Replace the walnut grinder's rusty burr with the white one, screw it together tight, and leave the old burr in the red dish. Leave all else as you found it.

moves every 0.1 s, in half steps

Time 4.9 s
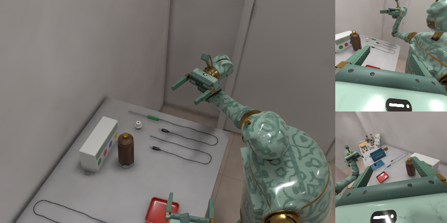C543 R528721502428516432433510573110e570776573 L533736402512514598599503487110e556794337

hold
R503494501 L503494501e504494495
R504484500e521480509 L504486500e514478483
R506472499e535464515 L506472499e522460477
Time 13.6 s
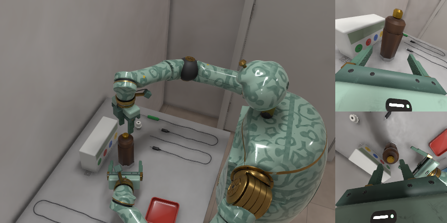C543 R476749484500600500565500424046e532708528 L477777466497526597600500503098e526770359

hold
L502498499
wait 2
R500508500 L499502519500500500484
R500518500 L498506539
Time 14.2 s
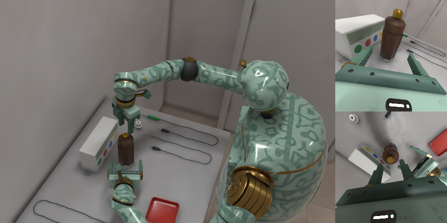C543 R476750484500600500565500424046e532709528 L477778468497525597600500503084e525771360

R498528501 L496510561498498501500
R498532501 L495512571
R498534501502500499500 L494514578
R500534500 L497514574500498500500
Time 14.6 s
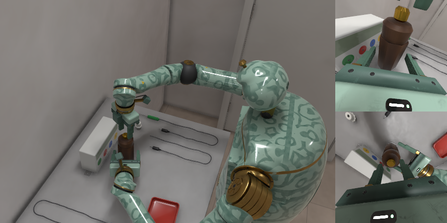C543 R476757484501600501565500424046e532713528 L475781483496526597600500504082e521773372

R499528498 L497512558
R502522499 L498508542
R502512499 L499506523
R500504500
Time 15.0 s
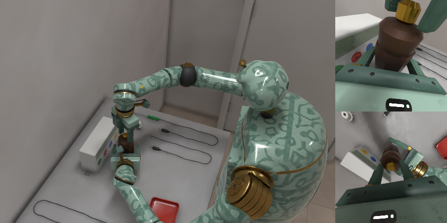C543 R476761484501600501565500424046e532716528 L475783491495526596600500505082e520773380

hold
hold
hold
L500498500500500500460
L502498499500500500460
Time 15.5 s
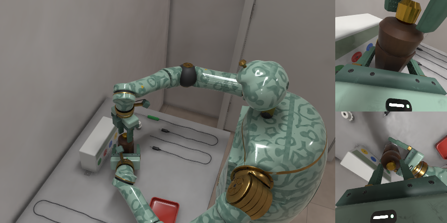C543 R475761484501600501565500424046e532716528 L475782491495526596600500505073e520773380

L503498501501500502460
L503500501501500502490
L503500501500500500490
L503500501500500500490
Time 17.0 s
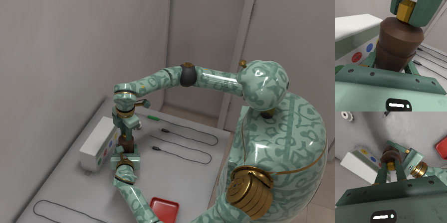C543 R476761484500600501566500425023e532716528 L475782491495526597600500505062e520773380

R500498500500466500500
R500498500500456500500
R500498500500452500500
R502498499500446500500
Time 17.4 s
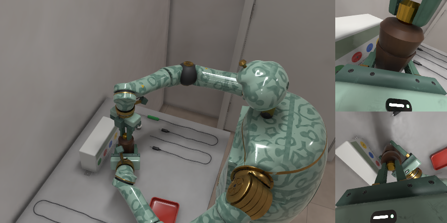C543 R476761484501600500584500446022e532714529 L475782491495526597600500505062e520774380

R502498499500438500500
R502498499500416500500
R502498499500394500500
R502498499500382500500e500488500
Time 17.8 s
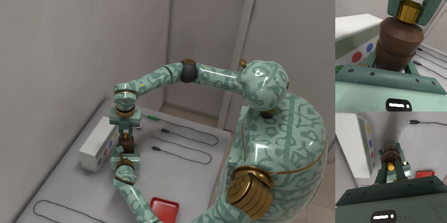C543 R476761484500600500600500502022e532711529 L475782491495526597600500505062e520774380

R502498499502380499500
R502500499502380499500
R502500499499380498500
R502500499499380498500
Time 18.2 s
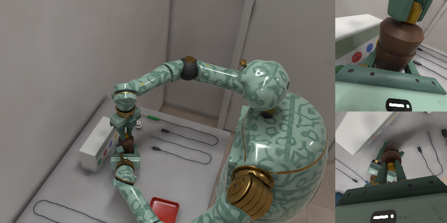C543 R476761484500600500563500578022e533708529 L475782491495525597600500505062e520773381

R502500499502380499500
R502500499502380499500
R503500501502380499500
R503500501500380500500
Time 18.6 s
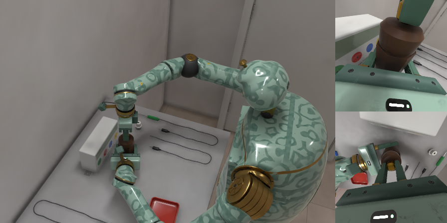C543 R476761484500600500481500598022e533704528 L475782491495525597600500505062e520773381

R503500501502380499500
R500500500502380499500e500492496
R500500500502380499500
R501500502502382499500
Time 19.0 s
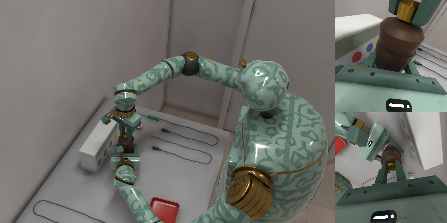C543 R476761484501600500413500549022e533702528 L475782491495526597600500505062e520774381

R503500501500380500500
R502500499500380500500
R500500500502380499500
R500500500502380499500
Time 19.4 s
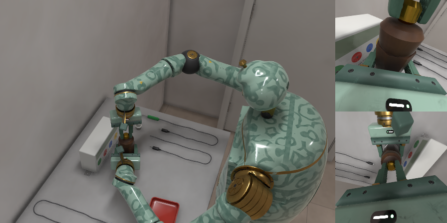C543 R476761484501600500406501466022e533700527 L475782491495526597600500505062e520774380

R500500500500380500500
R503500501500380500500
R502500499502388499500
R500500500502428499500
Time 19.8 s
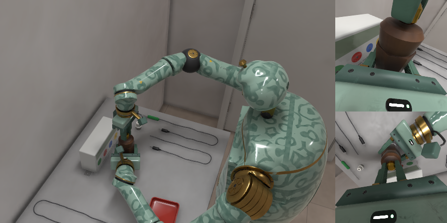C543 R476761484501600500463501407022e534698527 L475782491495526597600500505062e520774381

R500500500500472500500
hold
hold
R502500499500504500512
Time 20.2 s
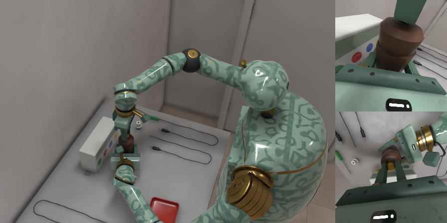C543 R476761484501600500475501403022e533698527 L475782491495526597600500505062e520774381

R502500499500514500500
R500500500500552500500e499510503
R501500502500594500500
R501500502500616500500
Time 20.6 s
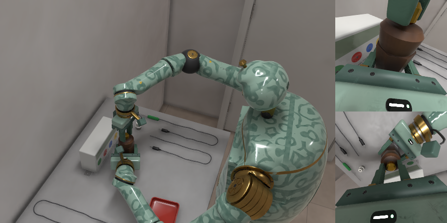C543 R476761484501600500443501418034e533699527 L475782491495526597600500505062e520773381

R500498500500620500500
R500498500500622500500
R500500500501622502500
R500500500501622502500
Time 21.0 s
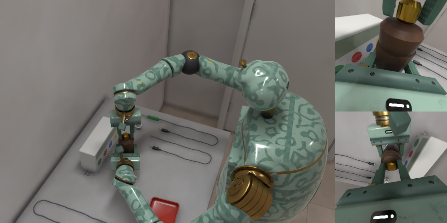C543 R476761484501600501400501492034e533700527 L475782491495526597600500505062e520773381

R502498499500620500500e501516506
R503498501498620501500
R501500502501620502500
R500498500501622502500
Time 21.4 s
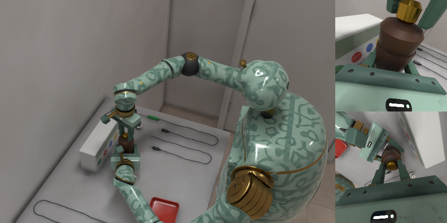C543 R476761484501600500429500571034e533703528 L475782491495526597600500505062e520773381

R500500500500622500500
R500500500498620501500
R500500500500620500500
R500498500500620500500
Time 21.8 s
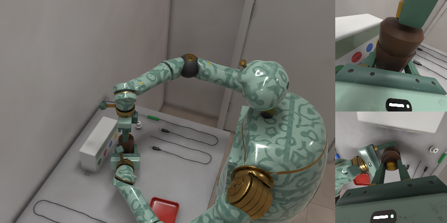C543 R476761484501600500509500600034e533705528 L475782491495526597600500505062e520773381

R502498499500620500500
R501500502501622502500e499522503
R501500502501622502500
R502500499500620500500
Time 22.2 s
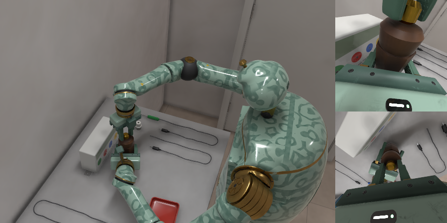C543 R476761484500600501582499557034e532709529 L475782491495526597600500505062e520773381

R502498499500620500500
R500500500500620500500
R501500502500620500500
R500500500500622500500
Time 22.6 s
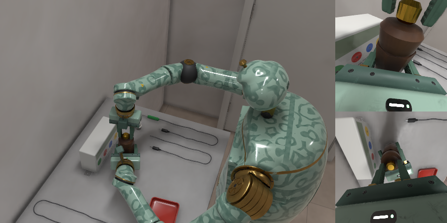C543 R476761484501600501597499474034e532712528 L475782491495526597600500505062e520773381

R500500500500614500500
R500500500500574500500
R503500501500524500466
R502498499500460500500
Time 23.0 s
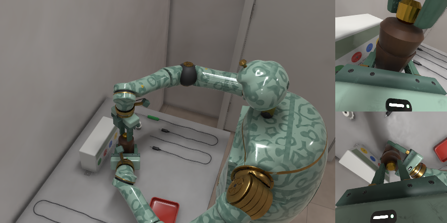C543 R476761484501600500569499428029e532715528 L475782491495526597600500505062e520773381

R500498500500408500500
R500498500500382500500e501486502
R502498499500378500500
R502498499500378500500
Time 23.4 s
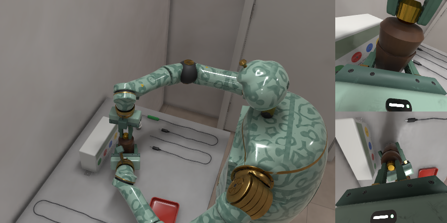C543 R476761484501600501600499494024e532712529 L475782491495526597600500505062e520773381

R502498499500378500500
R502498499500378500500
R502498499500378500500
R502498499500378500500
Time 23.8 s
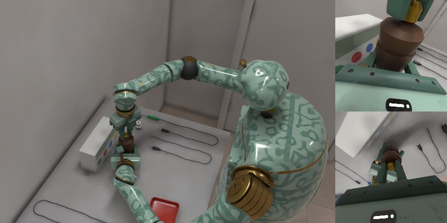C543 R476761484500600500568499573023e533708529 L475782491495526597600500505062e520773381

R502498499500378500500 L500504500
R502498499502378499500
R502500499502378499500e502490499
R502500499501378497500
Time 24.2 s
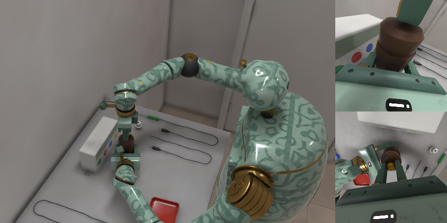C543 R476761484500600501487499599023e533704528 L475782491495525597600500505062e520773381

R503500501499378498500
R503500501500378500500
R503500501500378500500
R500500500501378497500
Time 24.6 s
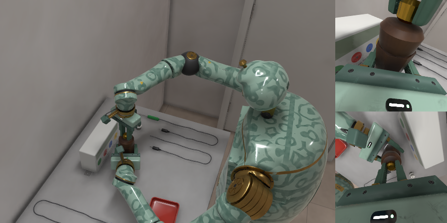C543 R476761484500600500415500553023e533702528 L475782491495526597600500505062e520773381

R500500500501378497500
R503500501500378500500
R503500501500378500500
R501500502502378499500
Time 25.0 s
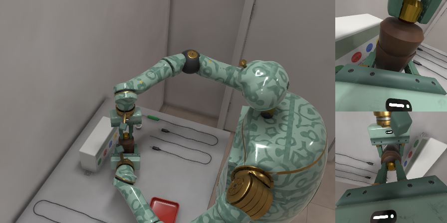C543 R476761484500600500405500468023e533699528 L475782491495526596600500505062e520773381

R500500500502378499500
R501500502502378499500e499500498
R501500502500384500500
R500500500500426500500
